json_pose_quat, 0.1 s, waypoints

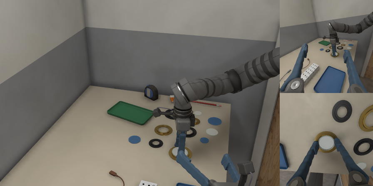R 486 -166 22, 0 0 -100, 5 -100 0, 55. L 445 118 227, 34 -94 -7, -90 -31 -29, 124. Camera 561 740 773, 7 -87 -49, -100 -7 -1
{"right": {"position": [0.486, -0.166, 0.022], "rotation": [0.000, -1.000, -0.026, 0.000], "gripper": 0.055}, "left": {"position": [0.445, 0.118, 0.227], "rotation": [0.303, 0.530, -0.504, 0.611], "gripper": 0.124}}

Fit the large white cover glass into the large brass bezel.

{"right": {"rotation": [-0.001, -1.000, -0.026, -0.003], "gripper": 0.053}}
